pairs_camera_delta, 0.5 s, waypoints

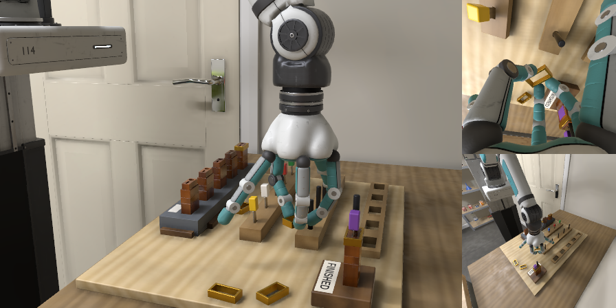R 97 87 703, 1 97 24, 56 20 -81, 20, tips 0 -18 147, 104 -34 137, 11 15 146, -10 15 147, -105 -34 136. Base. Camera 343, -1 -97 -25

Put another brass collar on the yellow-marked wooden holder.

position x=-33 y=-64 z=+100 rotation rx=+0.1 ry=-14.0 rz=-3.2 grip=-15 thumb thumb_x=+0 thumb_y=+6 thumb_z=-3 index index_x=-2 index_y=+1 index_z=+1 middle middle_x=-1 middle_y=-3 middle_z=-2 ring ring_x=+2 ring_y=-6 ring_z=-3 little little_x=+7 little_y=+2 little_z=+5 | base forward=+0 left=+0 turn_left=+0.0
